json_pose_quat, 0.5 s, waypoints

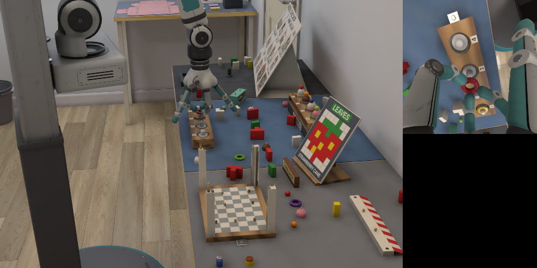R 402 -33 82, 0 1 -100, -8 100 1, 26, tips 0 -21 132, 102 -34 138, 13 16 132, -12 16 132, -102 -33 139. Base. Camera -121 -1567 756, 29 86 -42, 94 -33 -3
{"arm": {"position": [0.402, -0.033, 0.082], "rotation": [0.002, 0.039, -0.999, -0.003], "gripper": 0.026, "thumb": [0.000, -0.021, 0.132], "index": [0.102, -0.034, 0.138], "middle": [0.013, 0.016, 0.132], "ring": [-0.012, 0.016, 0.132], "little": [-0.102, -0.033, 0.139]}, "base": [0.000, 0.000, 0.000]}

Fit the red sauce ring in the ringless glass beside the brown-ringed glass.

{"arm": {"position": [0.403, -0.031, 0.048], "gripper": 0.011, "thumb": [0.000, -0.019, 0.131], "middle": [0.012, 0.014, 0.130], "ring": [-0.011, 0.014, 0.131], "little": [-0.102, -0.033, 0.138]}}
